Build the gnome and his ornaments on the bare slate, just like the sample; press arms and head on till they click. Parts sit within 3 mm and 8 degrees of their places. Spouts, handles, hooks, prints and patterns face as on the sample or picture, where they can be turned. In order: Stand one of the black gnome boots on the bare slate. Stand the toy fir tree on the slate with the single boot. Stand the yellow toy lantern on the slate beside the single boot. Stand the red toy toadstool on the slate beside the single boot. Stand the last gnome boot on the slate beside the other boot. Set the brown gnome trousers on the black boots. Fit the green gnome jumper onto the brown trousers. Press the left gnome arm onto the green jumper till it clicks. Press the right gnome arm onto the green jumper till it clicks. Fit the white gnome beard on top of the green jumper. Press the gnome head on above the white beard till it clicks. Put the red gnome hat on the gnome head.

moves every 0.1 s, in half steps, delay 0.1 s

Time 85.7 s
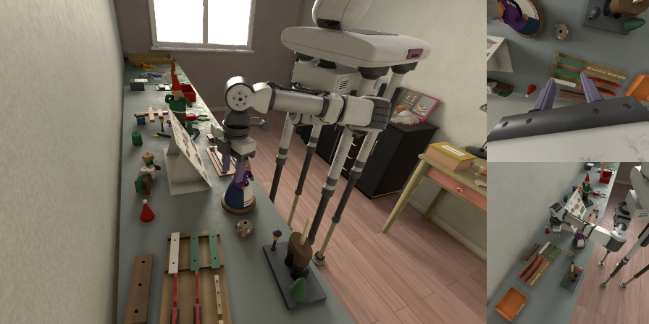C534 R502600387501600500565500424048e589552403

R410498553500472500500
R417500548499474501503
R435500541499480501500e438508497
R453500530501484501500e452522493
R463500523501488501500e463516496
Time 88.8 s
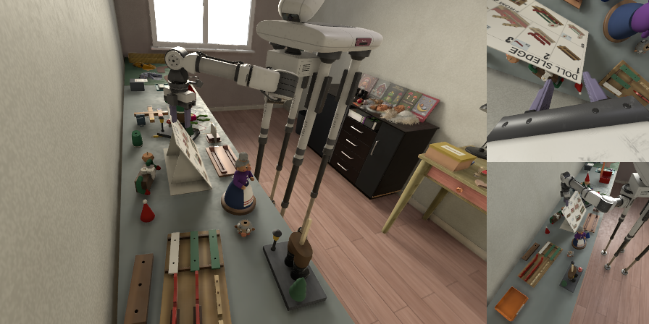C534 R449600464501600500585499448057e538553461

B490467500
B490471501
B492474501
B493478500
B494483500
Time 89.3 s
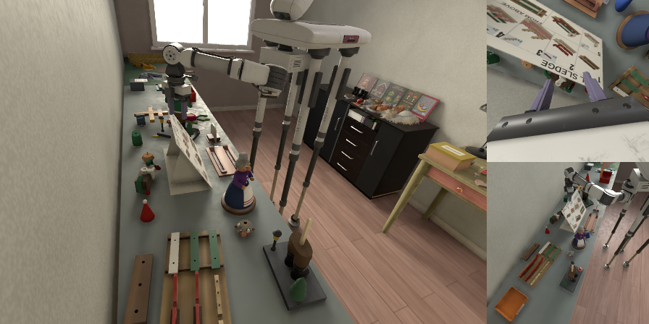C534 R443600479501600500585499448057e531553477

B496488500
B498492500
hold
hold
hold
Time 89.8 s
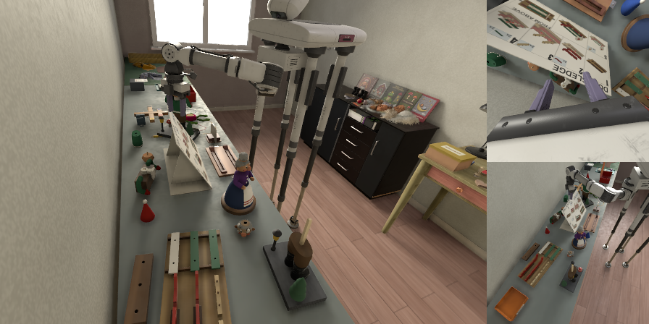C534 R440600486501600500585499448057e529553483

hold
hold
R483500512500494500504
R465502523500488500508
R449504534500484500500
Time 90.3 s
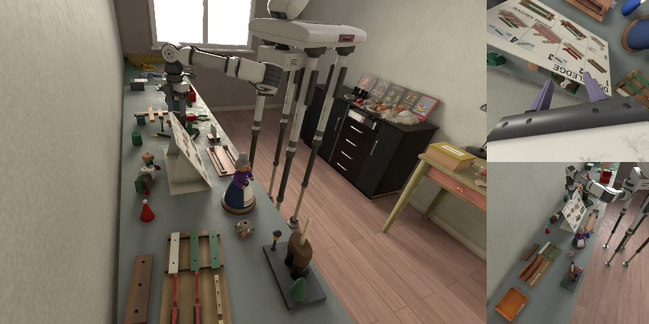C534 R439600487501600500586500449057e528553483

R435504543500478500511e436492517
R416506558500472500500e413492526
R398510572500466500500e395496537
R391516579499464499500e389500547
R393518580499464499500e389506555
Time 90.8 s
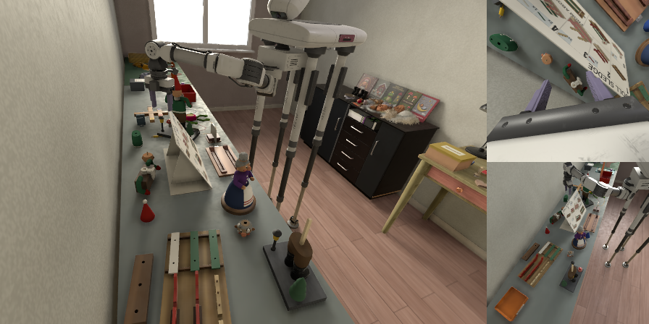C534 R422601498501600500594499467068e507552489

R394524582499464501500e392514561
R397532585499464501500e398522566
R400540584500466500500e401528575
R404550583500468500500e407538580
R412566580499470501500e418544580
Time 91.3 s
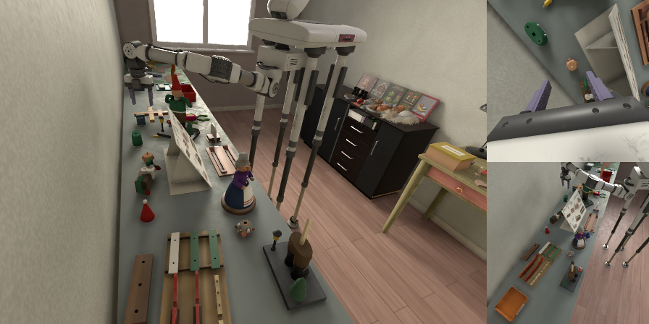C534 R393607520502600500600498501068e477556507

R422580575499470501500e428552578
R437598565499472501500e443558567
R451612553499474501500e455564557
R467614535500480500500e469564542
R481606521500486500500e481558526
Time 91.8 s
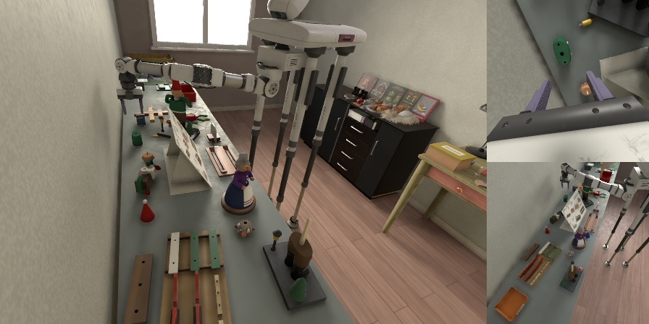C534 R370631541502600500595498531068e458571527

R490586510500492503500e492542509
R497564506500496503500
R500546500500498500500
R500534500
R500522500
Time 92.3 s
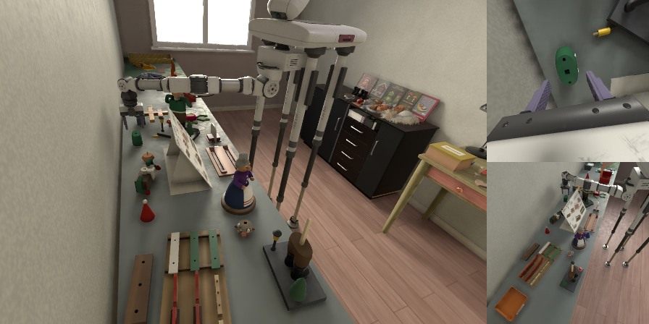C534 R367652544501600500592499538068e455582531

R500508500
hold
R500500500
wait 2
R500508503
R499518504
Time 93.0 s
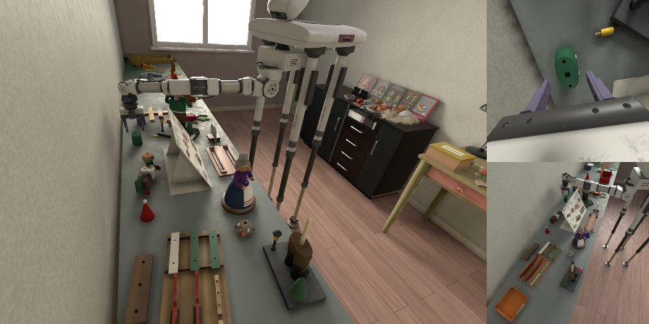C534 R367655544501600500593499538068e455584531

R497530506
R500540506500500503500
R500542503
R500538500
R500528503
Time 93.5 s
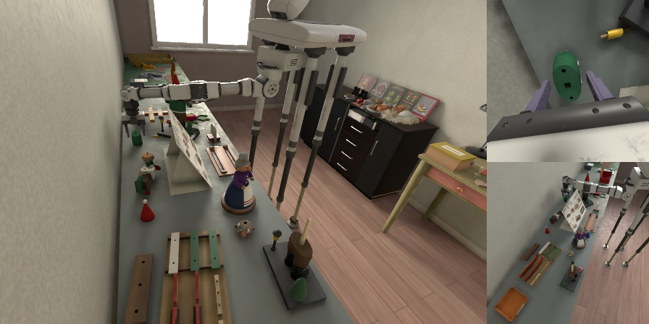C534 R367664545500600500592500538068e454589532

R500516500
R501508499
hold
hold
R500500500500500500477
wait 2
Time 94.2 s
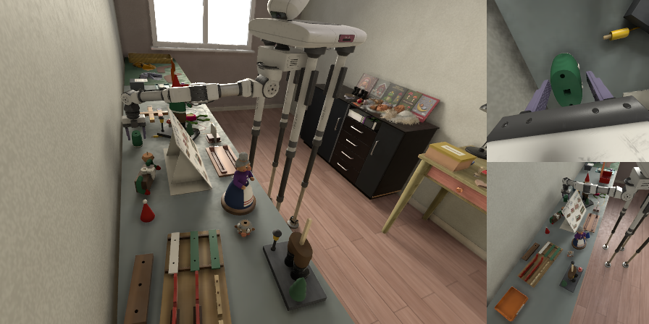C534 R367668546500600500593500538068e454591532

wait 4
R500500500500500500495
hold
hold
R500482500
R500460500
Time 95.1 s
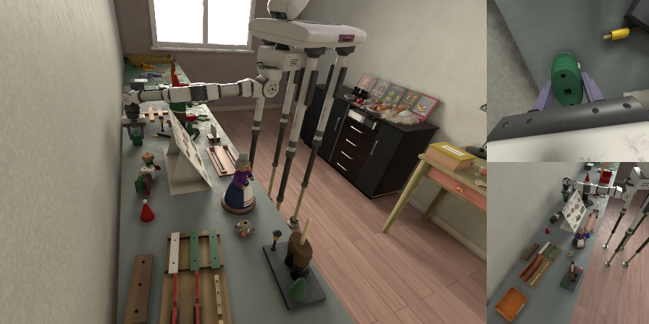C534 R367668546500600500593500538050e454591532

R500438497
R503420497
R507396493501502499500e509436484
R514378485e515424478
R525372476e524424468
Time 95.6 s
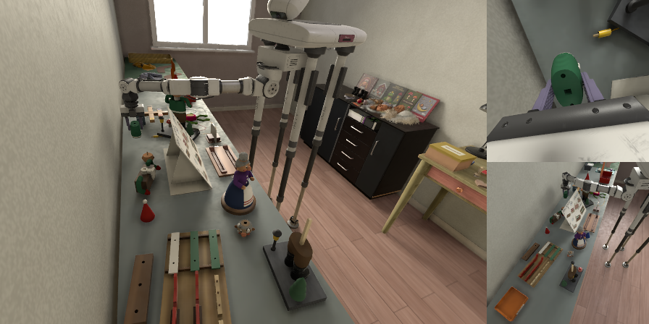C534 R368650545500600500593500537050e456581529

R536376468500502500500e534428458
R547382459e546432447
R559390451501502499500e559432443
R574404443501502499500
R585416437
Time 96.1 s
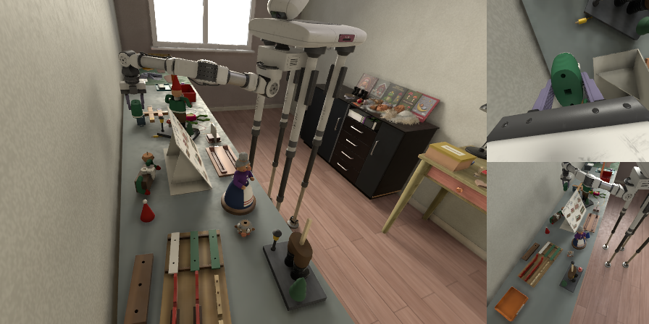C534 R377620537500600500593500536050e467561516

R594430434500502500500
R601440432e593478426
R606448432501504499500e599484431
R609456429e605480442
R612464432e611478450
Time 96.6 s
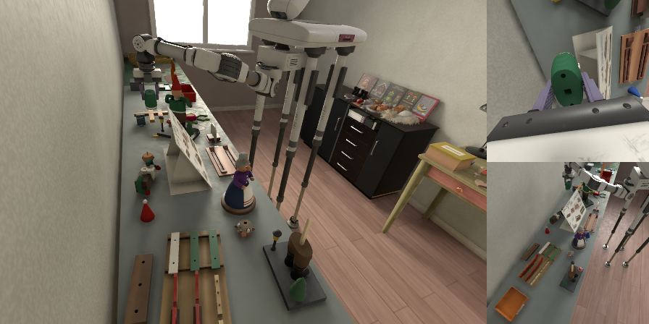C534 R405599518500600500594500534050e492551497

R614468436500502500500e613482458
R605476442e606488468
R593482450501502499500e594494478
R572486460
R554490471
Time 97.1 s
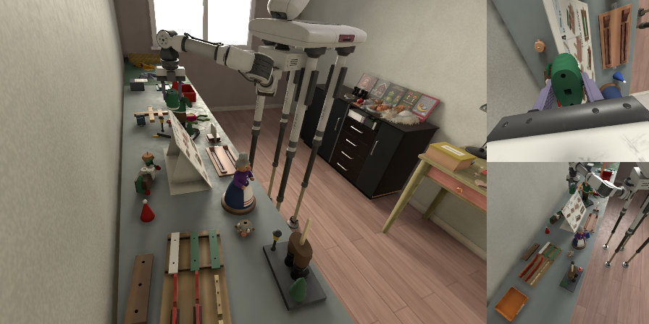C534 R434591503501600500595499532050e521547487

R542494479
R533496485500502500500
R519496491
hold
hold
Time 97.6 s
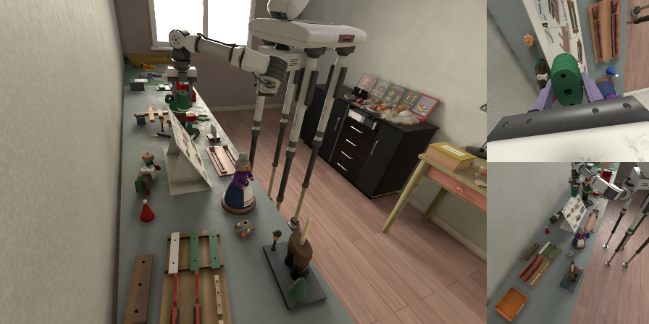C534 R445590497501600500595499531050e532547486

hold
hold
B501503500
B504507500
B507512500
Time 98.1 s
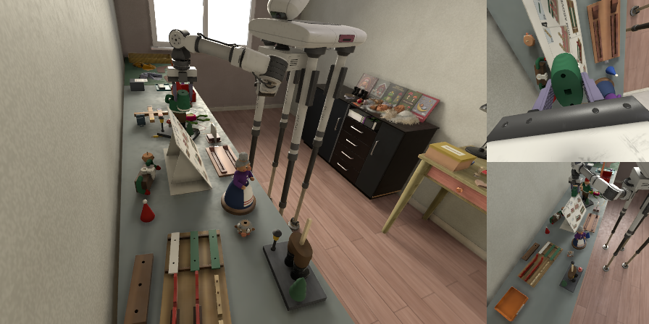C534 R445590497501600500595499531050e532547485

B509517500
B512522500
B514526500
B516530500
B518533499
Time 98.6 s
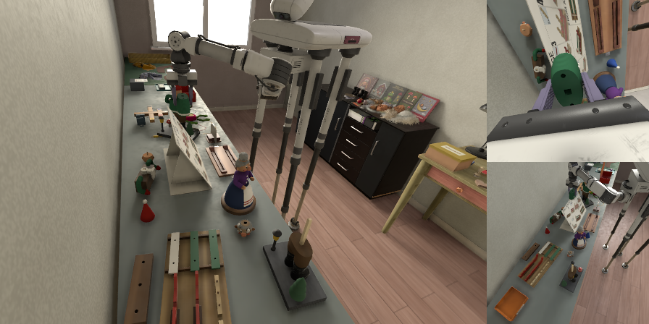C534 R447590486501600500595499531050e534547474

B519536499
B521539500
B522541500
B523542499
B523542499
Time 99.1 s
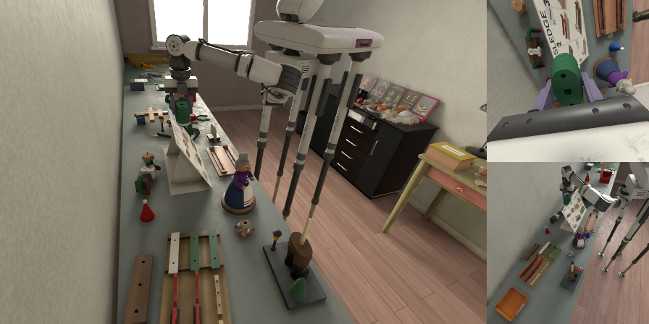C534 R452590461501600501595499531050e538547452

B523542500
B522542500
B522541500
B521540499
B520538499
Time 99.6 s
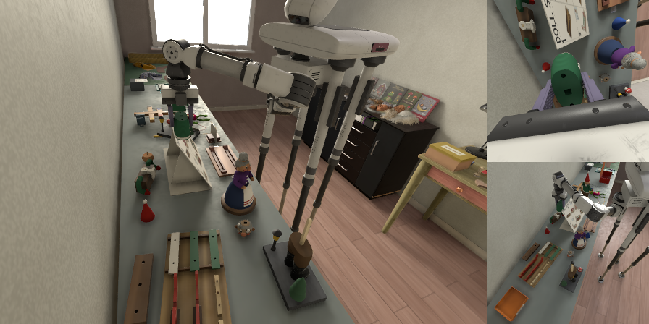C534 R456590436501600501595499531050e543547426

B519535500
B517531500
B515528500
B513524500
B511519500
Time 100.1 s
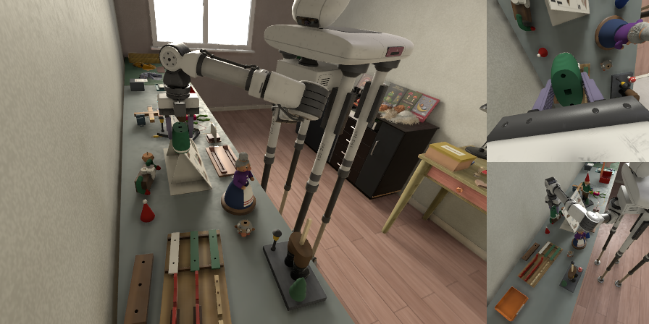C534 R460590416501600501595499531050e547547406

B508514500
B505510500
B502505500
hold
hold
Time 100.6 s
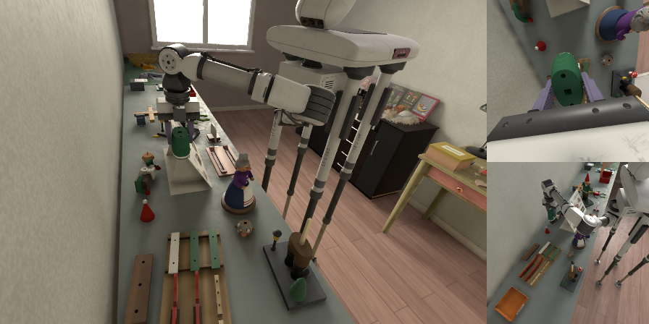C534 R461590410501600501595499531050e548547397

hold
hold
R504498498
R517496494
R532496486
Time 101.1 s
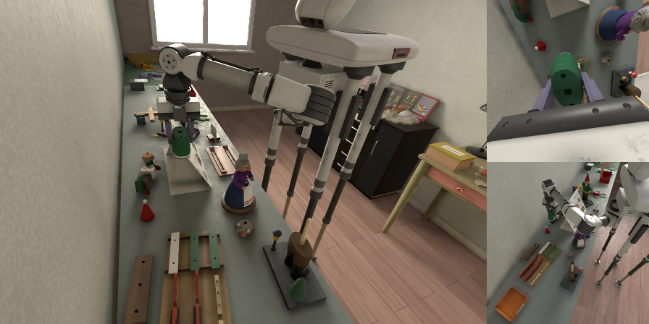C534 R462590410501600500595499531050e549547398

R547494476
R558492472500502500500
R571492468e572504502
R585492461e584504507
R595492460e590510509
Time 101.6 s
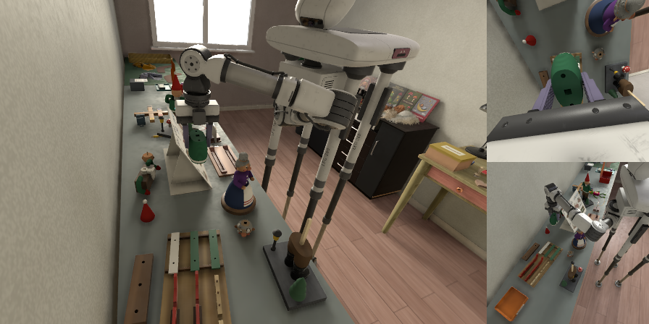C534 R477588403501600500595499530050e562549397

R596492461500502500500e588516514
R595494462e586518517
R596496464500502497500e581518521
R596496464e580518525
R598498465e580518531
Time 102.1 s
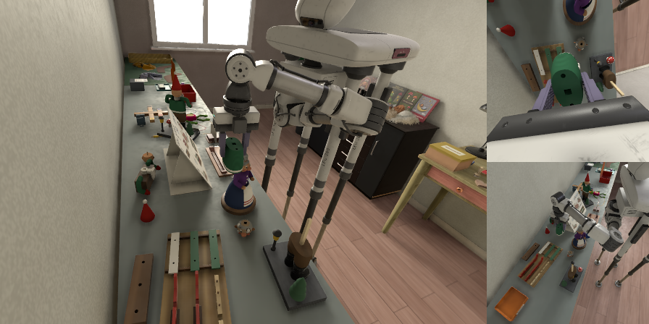C534 R503587393501600501596499528050e587553402

R598498465e582496546
R598500468500502500500e580496552
R599502472e573506551
R598508474e569496558
R594512475e562496557
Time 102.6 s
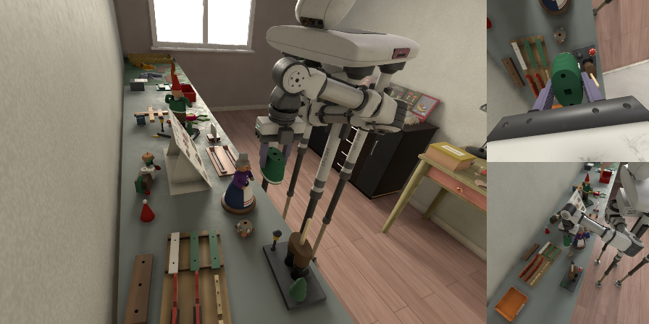C534 R530587384501600501596499527050e608555414

R587516480499500499500e553510549
R570522486e541508544
R551526492e531496540
R528522496e518494525
R513516498e507500510
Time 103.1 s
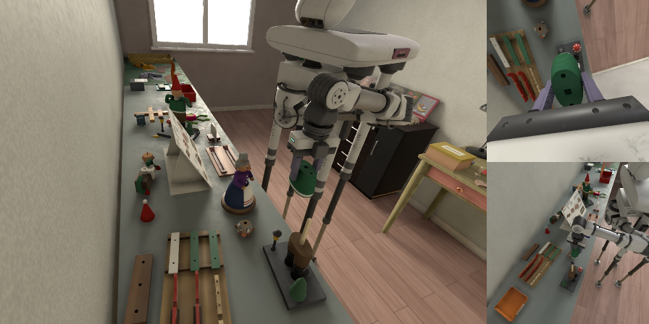C534 R549593381501600501596499527050e622556427

R504510498e503502503
hold
hold
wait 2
R497502489
R495504476
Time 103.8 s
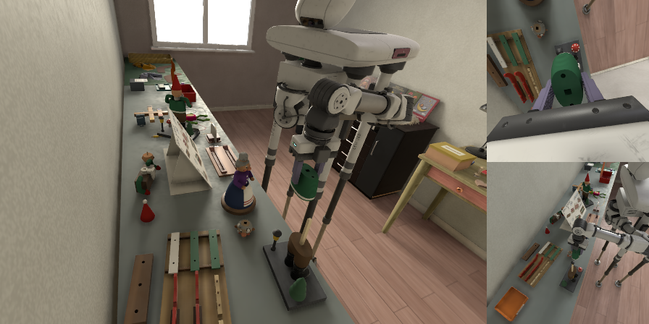C534 R550595380501600500596499527050e623556429

R491508454
R488512437
R488512437
R488510445
R491506462
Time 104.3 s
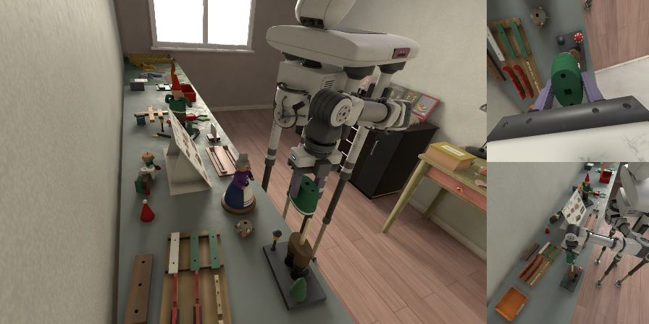C534 R548597368501600501596499527050e617558421

R496504477e488498489
R498502490e494494497
hold
R500498500
hold
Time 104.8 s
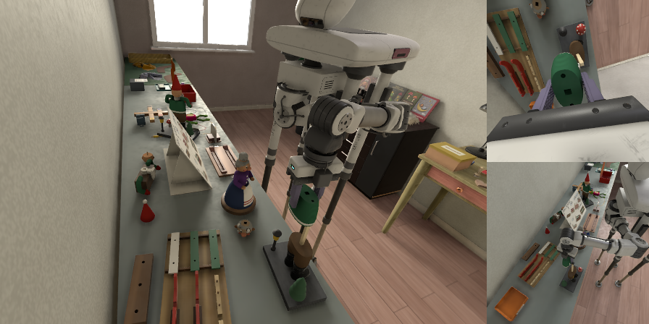C534 R547598362501600500596499527050e614558418

hold
R509502503
R517504505
R527508509
R536514511
R532522510
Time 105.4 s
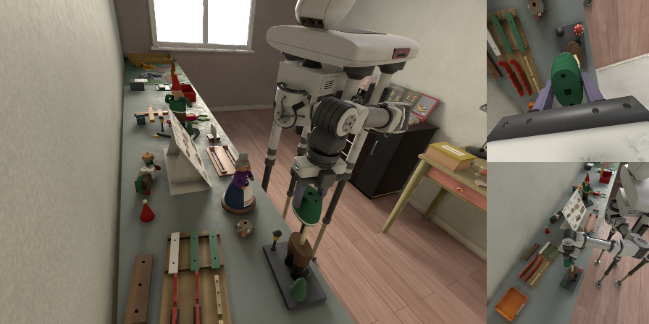C534 R550599363501600500596499527050e617559420

R524526506
R513524504
R504520501
R500514500e501500501
R500510500
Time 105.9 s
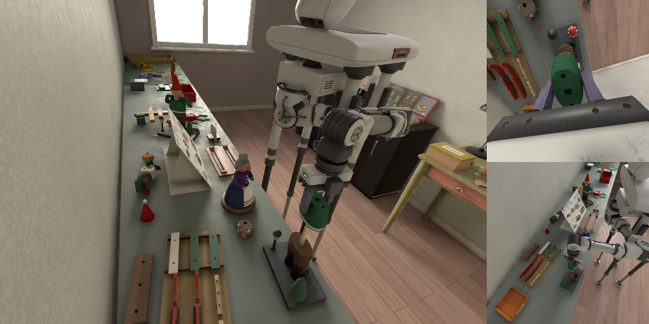C534 R555606365501600500596499527050e621563423

R500504500
R500502500
hold
hold
R500506500
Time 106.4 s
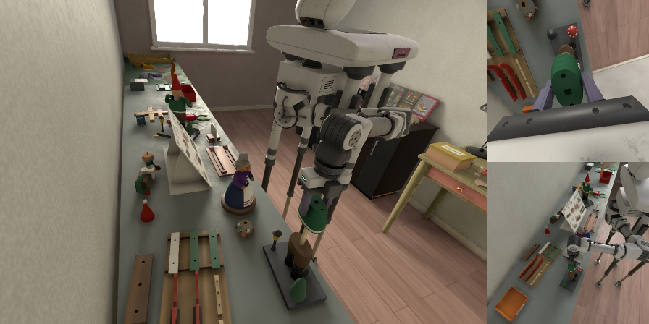C534 R555607365501600500596499527050e622563423

R500514500
R500530500
R500542500500498500500
R500550500
R501554501e506524500
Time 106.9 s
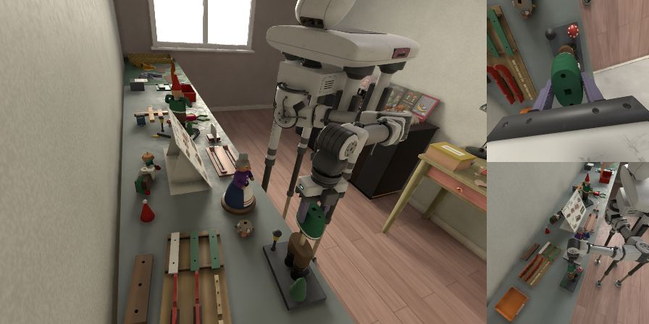C534 R555614365501600500596499528050e622566423

R501556501e504518501
R500554500
R500546500
R500536500
R500522500
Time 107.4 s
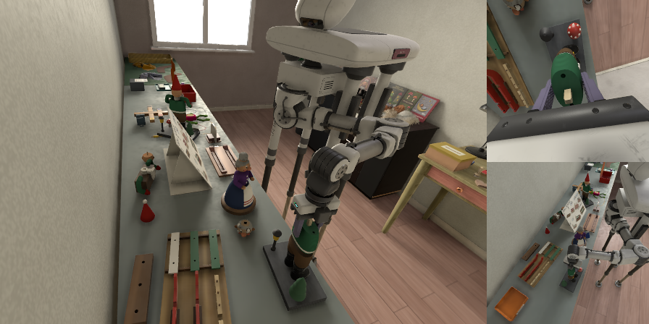C534 R556629365501600500596499528050e624573423

R500514500500500500519
hold
hold
hold
hold
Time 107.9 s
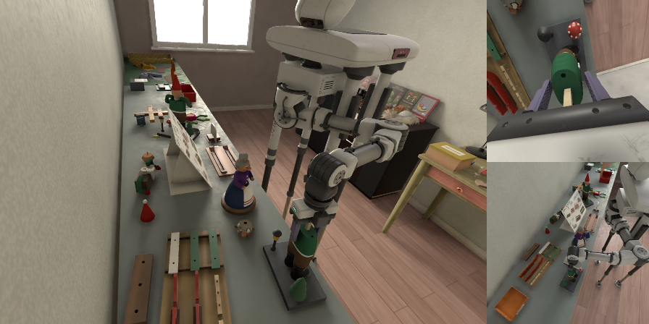C534 R556632365501600500596499528069e624575423

hold
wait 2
R500486500
R500470500
R500446500
R500426500e494458503
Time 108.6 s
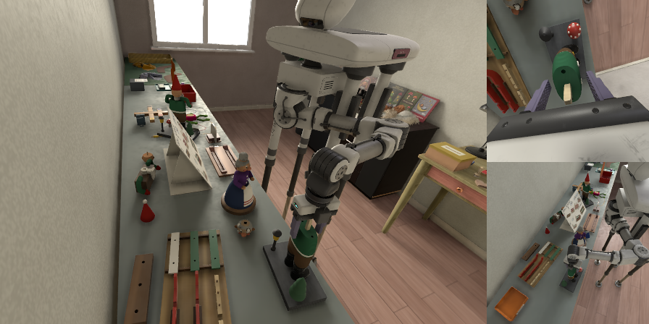C534 R556627365501600500596499528069e624574423

R497416500e490450502
R490416499
R462430494500502500500
R428448493
R397470497500502500500e433472446
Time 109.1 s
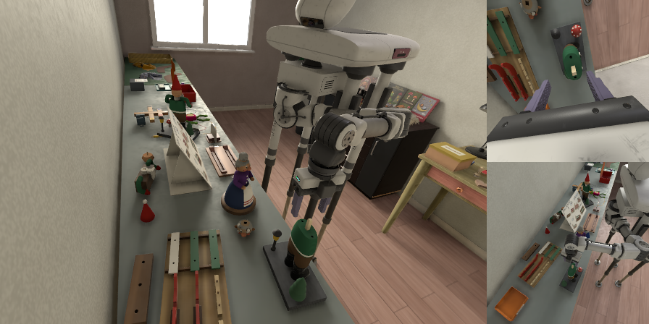C534 R550606364501600500596499527069e620563421

R374484503500504500497e421476441
R365498514500504500500e414484440
R364508521500504500500e412490445
R367514529499506501494e410492452
R370518537499506501488
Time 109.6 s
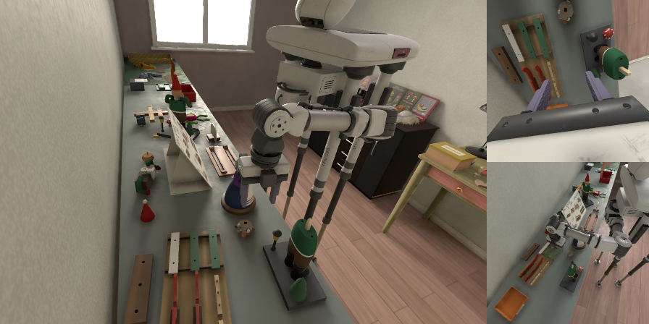C534 R515605366502600500597498524060e598558405

R373520546499504501500
R375524550499504501494e403502467
R378526556500506500500e401500474
R379526563500506500494e399504480
R384528570499506501500e399508485
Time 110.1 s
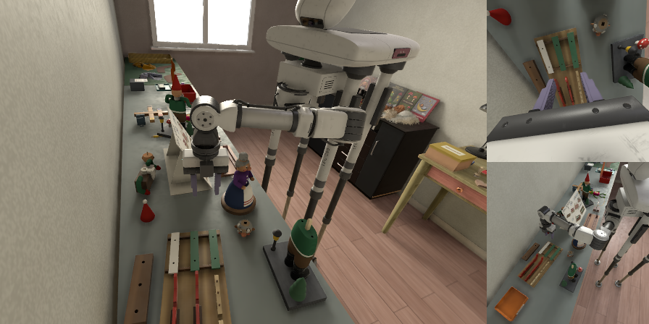C534 R484610378502600499598498520048e572557395

R388530574499506501497e398508493
R393530578499506501500e398510498
R397532582499506501500e397510505
R400532587499506501500e397516511
R403534593500506500500e396518518
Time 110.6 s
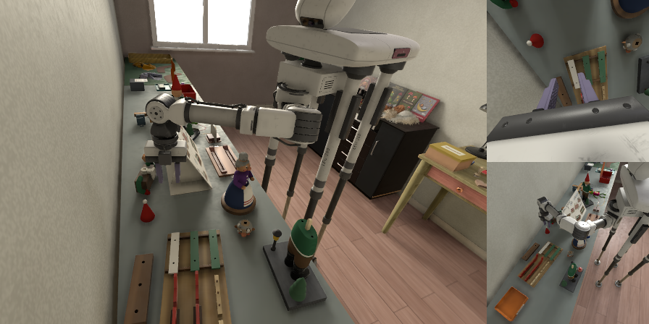C534 R451619400502600498599499514039e543560393

R407534597500506500500e396514527
R413534600499506501500e399516532
R419534605499504501500e405518538
R425536608500504500500e407520545
R431538610500506500500e410522550
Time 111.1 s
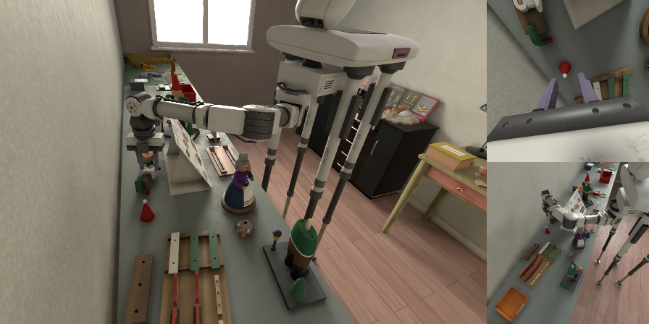C534 R427628427502600497600498509039e514564401

R435538614e413524556
R442538618499504501500e419522561
R451540618499504501500e425524564
R462542612e434524562
R473542600501504501500e446524556
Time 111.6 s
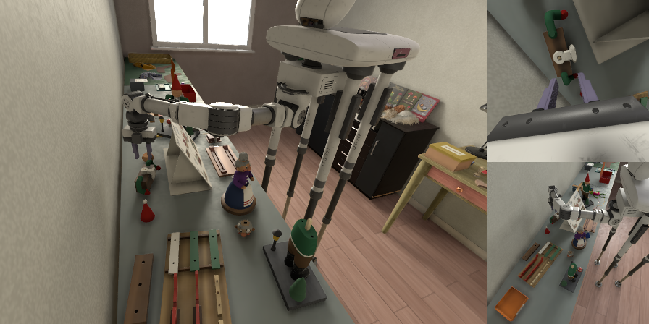C534 R411639458502600496600498505039e491571417

R482540579e463520542
R491538557e474518531
R496530534e482520519
R499520516e493512507
R500512506e497504503
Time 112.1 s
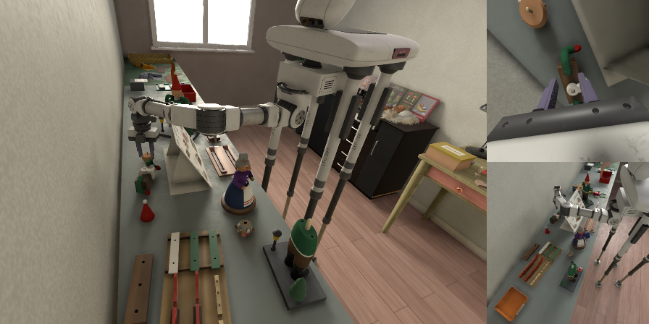C534 R407649475501600497600499504039e481576427

Re500500500
hold
hold
hold
R500510500
R501522501497498500500
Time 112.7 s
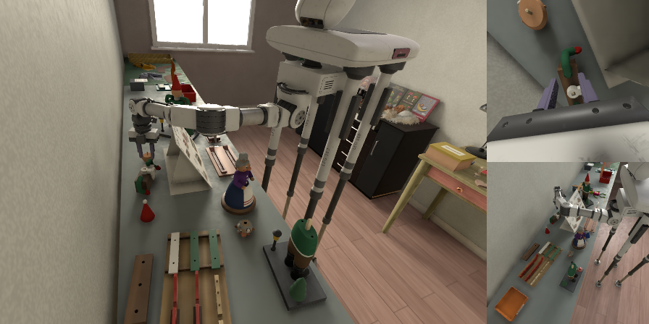C534 R407650475501600497600499504039e480577428

R501534501
R500540503
R501534501
R500520500
R500510500
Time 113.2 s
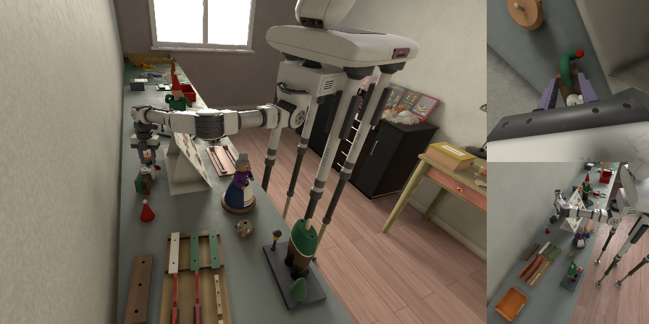C534 R407659475501600496600499504039e480581428

hold
hold
R500500500500500500470
hold
hold
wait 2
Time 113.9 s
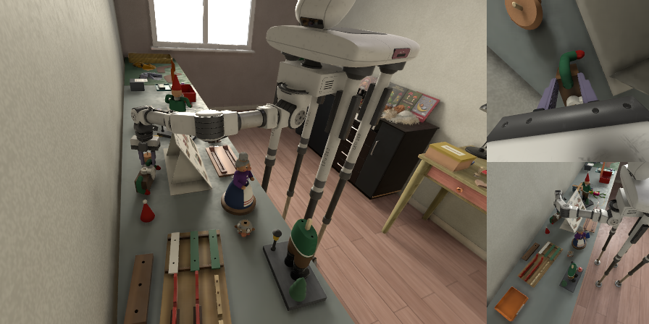C534 R407659475501600496600499504030e479582428

hold
hold
R500498500504500501500
R500496500507500501500
R500488500506500500500
